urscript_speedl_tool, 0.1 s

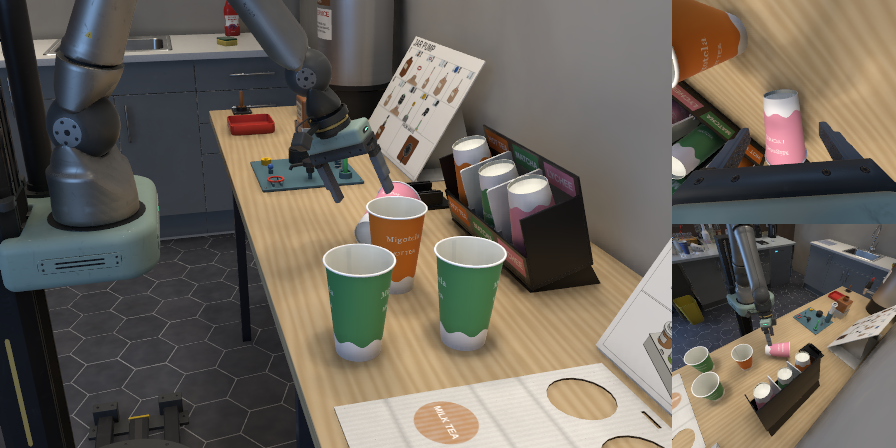R 44 400 1094, 40 92 4, -82 34 46, 93. Camera 502, 0 39 92, 100 0 0

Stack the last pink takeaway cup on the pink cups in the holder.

speedl(in_tool([0.008, -0.003, 0.106, 0.00, 0.00, 0.00]), a=5)
rq_move(39)
